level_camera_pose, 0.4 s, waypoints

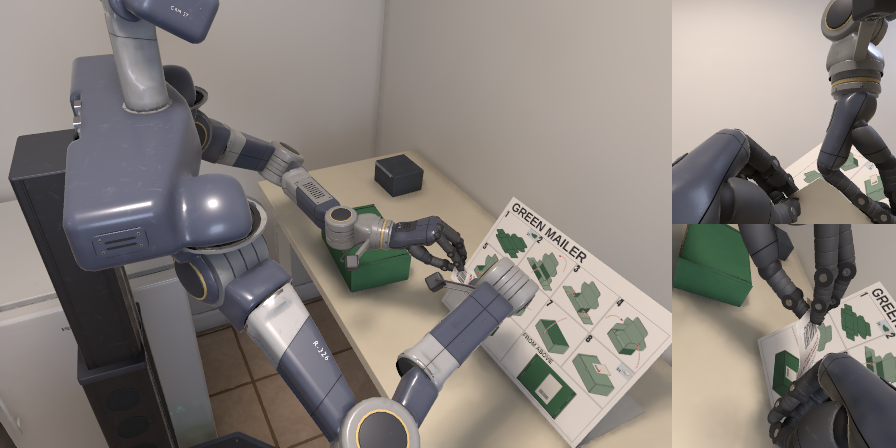R 268 715 663, 0 100 1, 23 -1 97, 0, tips 15 41 124, 21 51 126, 4 49 125, -13 51 122, -28 85 109. L 242 636 746, 79 57 -23, -55 82 16, 0, tips 16 -39 124, 21 -50 125, 4 -50 125, -12 -48 121, -27 -49 109. Base. Camera 881, 1 59 81, 100 -2 0
R567679416500600501523499597000t500500500i500500500m500500500r500500500l500500500 L561659436579557477445582516000t500500500i500500500m500500500r500500500l500500500 B500500500

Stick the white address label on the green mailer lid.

Rt501502499i500498499m500500499 Lt500494498i499506497m500503498 B498500522
